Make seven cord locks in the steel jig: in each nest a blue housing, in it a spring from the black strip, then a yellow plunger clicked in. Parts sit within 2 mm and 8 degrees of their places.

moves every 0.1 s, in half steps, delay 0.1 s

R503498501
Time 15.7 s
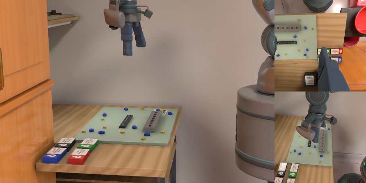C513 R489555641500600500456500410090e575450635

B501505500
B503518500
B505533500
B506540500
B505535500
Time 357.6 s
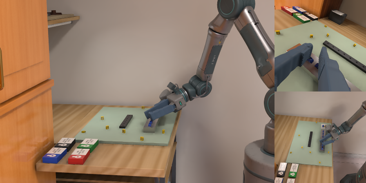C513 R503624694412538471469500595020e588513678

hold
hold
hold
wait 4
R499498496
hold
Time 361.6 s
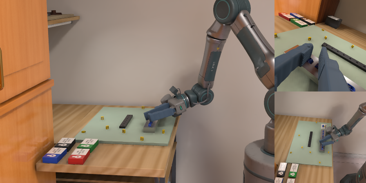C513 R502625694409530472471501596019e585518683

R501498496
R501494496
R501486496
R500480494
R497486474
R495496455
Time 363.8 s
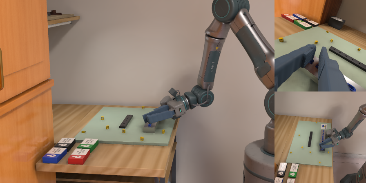C513 R501625686409531473472501596013e583516679

hold
R501500496500498500494
hold
hold
hold
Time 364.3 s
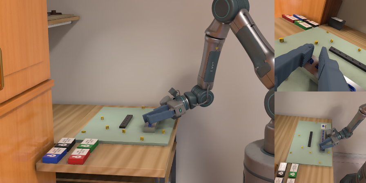C513 R501625686409531472471501596013e583516679

R501500497502500499507
hold
hold
hold
R501500497500500500493
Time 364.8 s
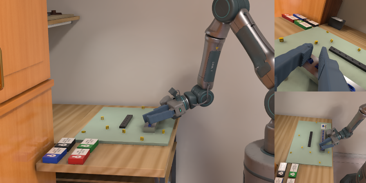C513 R501625686409531472471501596019e583516679

hold
hold
hold
R501500497503500501508
hold
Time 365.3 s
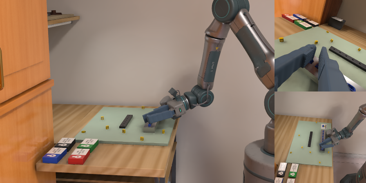C513 R501625686409531472471501596012e583516679

hold
hold
R501500496
R501498496
R501494496
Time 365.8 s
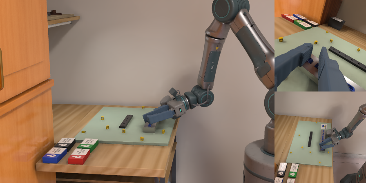C513 R501625686409530473471500596020e583516679

R501486496500500500500
R501480497501500497508
R504482501508492487500
R508488504516484475500
R512492510526476461500
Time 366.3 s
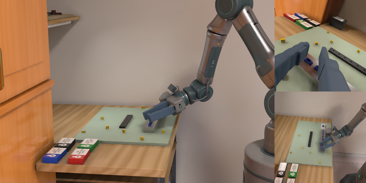C513 R502622686414540469466498594028e587511673

R516494514535470449500
R519496519539468443500
R520496520539468443500
R521498522539468443500
R521500524541468443500
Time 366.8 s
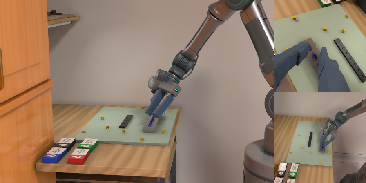C513 R506621691454584471438492578028e590505662

R521500522537470449500
R518500519531476455500
R515502512520482467500
R510504505513488478500
R509502501507494489500
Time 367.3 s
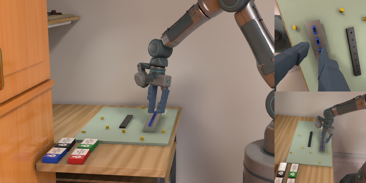C513 R510621696490599488422500563028e583507659

hold
R504498499
hold
hold
hold
R480498492502496499500
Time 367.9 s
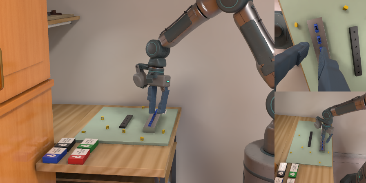C513 R510622696491599489422500562028e583507659

R455496487504490499500
R427500480504484499500
R410502475504482499500
R401506472506480498500
R398508471506478498500
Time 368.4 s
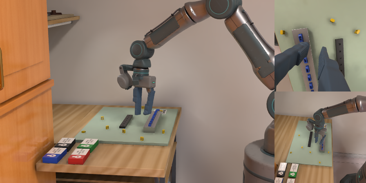C513 R493622692494599491415500552028e573512659

R396510470506478498500
R394510470506480500500
R394512470504480501500
R396514471504478501500
R397516473506478500500
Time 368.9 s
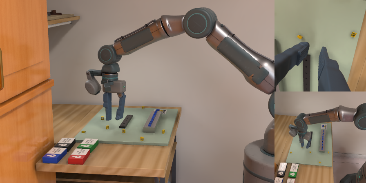C513 R462626683499600495405500532028e549533657

R399516475506478500500
R413516476504482501500
R433514484504486501500
R459508491503492501500
R479506495501496502500
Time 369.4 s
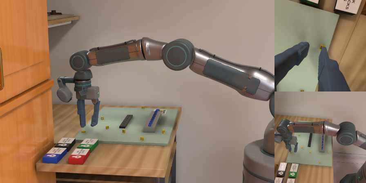C513 R442630678501600500402501518028e535556655

hold
R502498499
hold
R502498499500500500500
hold
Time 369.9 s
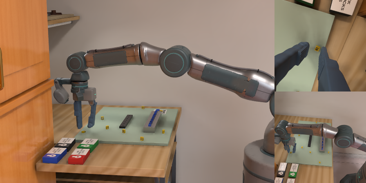C513 R440631678500600500402500517028e532562654

R504498501
R506496500500500500478
R506500500
R504506501
R504512501
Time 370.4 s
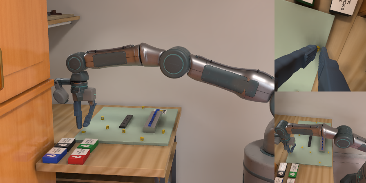C513 R440631678501600500402501517002e532563654

R504514501
R504512501
R506508500
R512504498
R518498498
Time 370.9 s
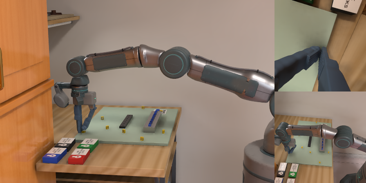C513 R441635678501600500402501517002e532561654

R520498497
R520496497500496500500
R518498498500476500500
R516498496498454501500
R514498497498442501500
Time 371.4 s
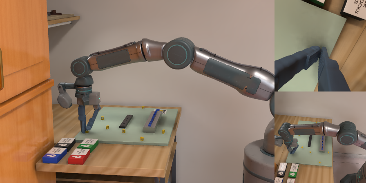C513 R444635677500600500400500506002e535554654

R512498498500444500500
R510496498500466500500
R508496499500488500500
R504494501
R502492499
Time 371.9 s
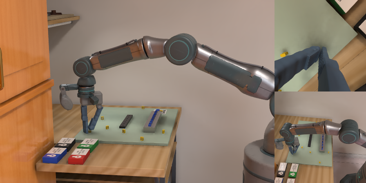C513 R446635677500600500404500474002e537551653

R500484500
R500478500500500500528
R500476500
R501480497
R502488499
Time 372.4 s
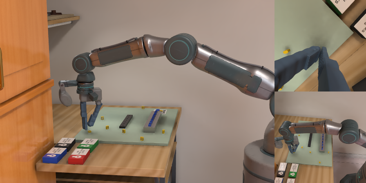C513 R446631677500600500404500474007e537551653

hold
hold
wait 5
R505496502
hold
hold
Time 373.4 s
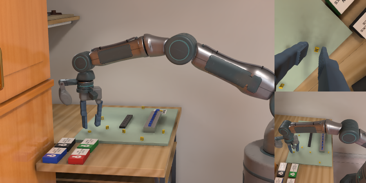C513 R446630677500600500403500474030e537550653

hold
R503494501501516504497
R503490503505536507497
R506488504505554509497
R504492505507566512500
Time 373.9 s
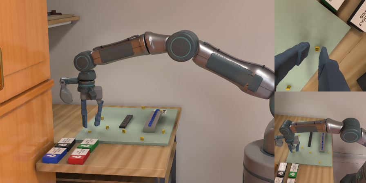C513 R446629677498600502400498491027e538548653

R505494507507574514500
R505494507507578514500
R505496507509580514500
R505500507509580514500
R506502506507580514500
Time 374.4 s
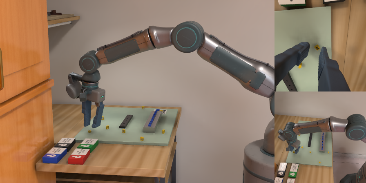C513 R447629679490598515423483562027e543539649

R506504506507578514500
R505504507507566512500
R504504505506552511500
R505504502505536507500
R504502501503522503500
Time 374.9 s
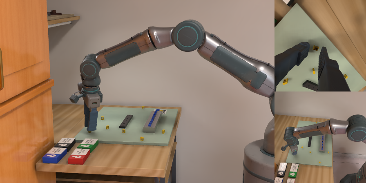C513 R447631680491596525467474590027e542538647

R504500501501510502500
hold
hold
R503498501500500500500
R503500501500500500489
R503506501
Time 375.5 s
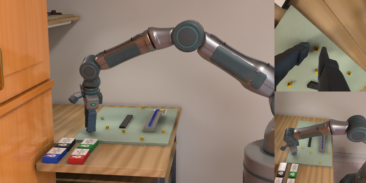C513 R447631680491596526473473592027e542539646

R503514501499502498500
R503518501
R501514502
R503506501
hold
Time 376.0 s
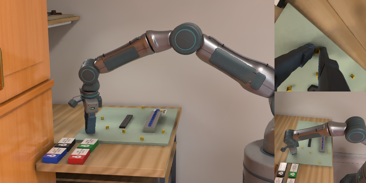C513 R447635681493596526474473593016e541541647

hold
R502500499
R502500499500500500493
hold
hold
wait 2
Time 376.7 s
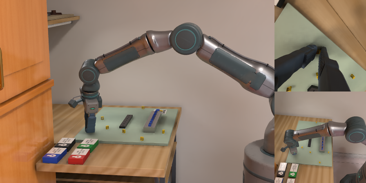C513 R447635680492596526474473593009e541541647

R503500501
R503498501500500500497
hold
hold
R504504499500500500505
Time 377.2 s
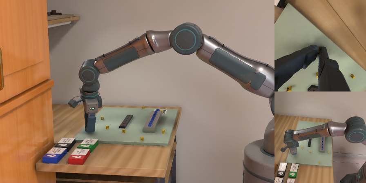C513 R447635681492596526474473593003e541541647

hold
R502500499500500500497
hold
hold
R502500499500500500507
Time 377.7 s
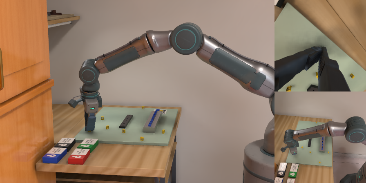C513 R447635681493596526474473593000e541541647

hold
R503498501
R501496504
R501496508
R500498511
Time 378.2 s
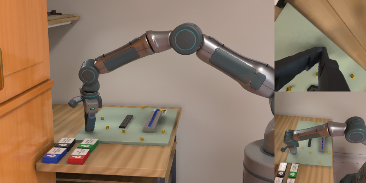C513 R447635681493596527474472593000e541541647

R500498511496500499500
R502498506493500498500
hold
R503498501497500499500
hold
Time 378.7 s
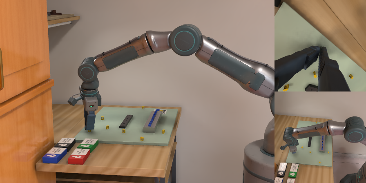C513 R447634682493597523474476593004e540542649

R503498501
hold
hold
R504492499490500497500
R503488497482498496520
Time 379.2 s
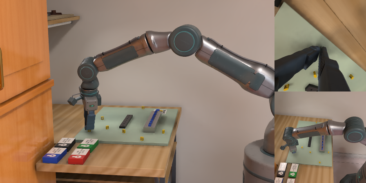C513 R447634682494597522474477594004e540543649

R502490499485498499500
R504494499
hold
R504494499500500500503
R503488501
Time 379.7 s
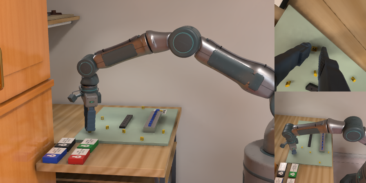C513 R447633682495599514472485595024e540544651

R503480501
R503484501
hold
hold
R502500495510502503500
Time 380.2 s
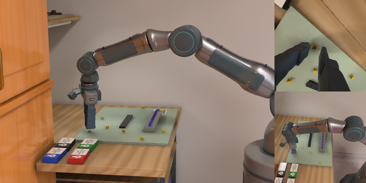C513 R447630682495599514472486595027e540543651

R505502492518502504500
R505500490518502504500
R502500495512502504500
hold
R504498499503500501500
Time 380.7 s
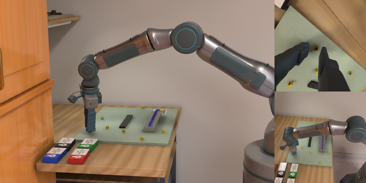C513 R447631680493596525475474593027e541540647

hold
hold
R503506501500500500490
R503514501
R503518501
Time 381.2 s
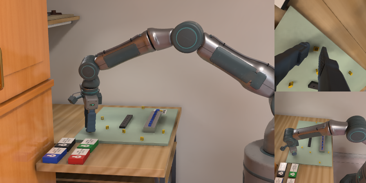C513 R447632680492596526475473593027e541540646

R503512501
R503506501
R503502501
hold
R503500501500500500493
hold
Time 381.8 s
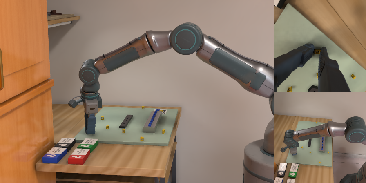C513 R447635680493596526475473593017e541541647

hold
hold
R503500501500500500497
R503498501
hold
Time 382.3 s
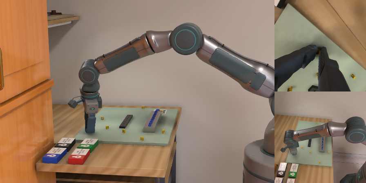C513 R447635680493596526475473593009e541541647

R504502499
hold
hold
hold
hold
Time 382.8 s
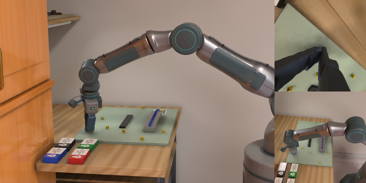C513 R447635680493596526475473593000e541541647

hold
hold
hold
hold
hold
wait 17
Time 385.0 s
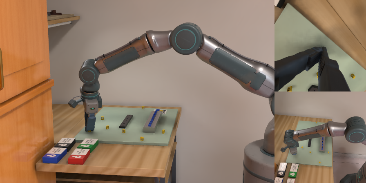C513 R447635680493596526475473593000e541541647

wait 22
R503498501
R501496504
R500496506
R500498511
R500498511496500499500
R502498506493500498500
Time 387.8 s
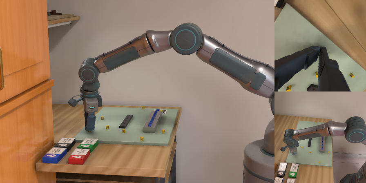C513 R447634682493596526475473593004e540542648

R503498501
hold
hold
R503496501
R503496501498500501500
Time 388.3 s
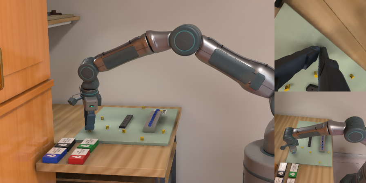C513 R447634682493597523474476594004e540542648

R504492499489500498500
R503488497482500496520
R504490499486500497500
hold
hold
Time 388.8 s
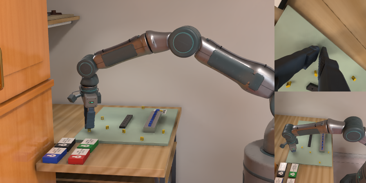C513 R447633682496599514474485595010e540544651

R502496499500500500503
R502488499
R502482499
R503482501
hold
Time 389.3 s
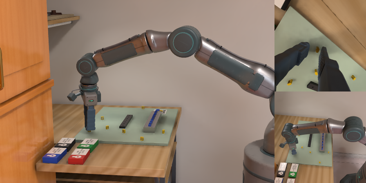C513 R447631681496599514474485595028e540544651

hold
hold
R512488515505484496495
R522476530510464492500
R532470548517446488500
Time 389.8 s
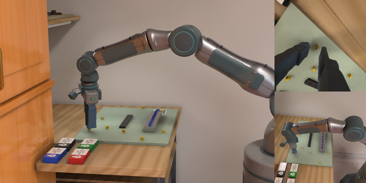C513 R448629684497599516466484593028e540543651

R538472559521434482500
R541476566521426475500
R544478569521422469500
R545482571519422465500
R545484571520422461500
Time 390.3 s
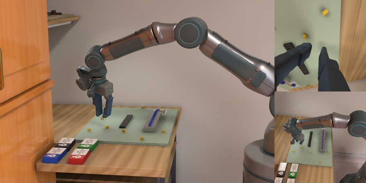C513 R458623700501594533414484549023e545536653

R544486569517424458500
R543488567516426456500
R543490567515426454500
R543492567514428450500
R541492566511430447500
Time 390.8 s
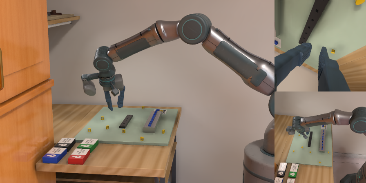C513 R469621718508586550404520482023e549533656

R541492566510432445500
R541496566508434444500
R540496564507436442500
R542498564505436439500
R541500562505438437500
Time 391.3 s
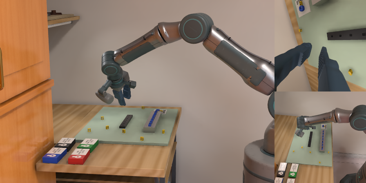C513 R479620736515576563453562437023e551533661

R542500564502440435500
R539504562502442435500
R539504562500444434500
R541506562498446430500
R541508562498448429500
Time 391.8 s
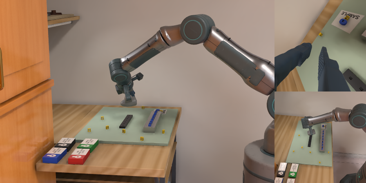C513 R491622755520563575539565435023e552535668

R541512560498450429500
R539514560495452427500
R538516559493454428500
R533516550495460438500
R528518537495470451500
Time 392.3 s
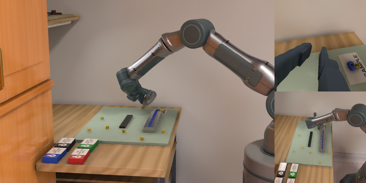C513 R500626770524554581589523459023e553539674

R520514525497480467500
R512510515497488480500
hold
hold
hold
